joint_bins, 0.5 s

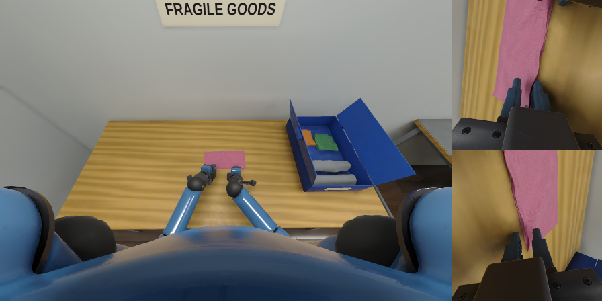R joints -38 -11 101 -37 -60 -40, 468 -64 30, 72 -11 -69, 69 1 72, 20. L joints -19 -15 104 3 -41 -79, 480 71 30, 69 -27 -67, -70 -1 -72, 20. Torso joints 718. Base. Head 0 58. Camera 99 0 830, 53 0 -85, 0 -100 0

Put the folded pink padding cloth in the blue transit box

117 117 150 126 113 131 55 122 114 150 121 120 138 53 128 128 128 128 128 128
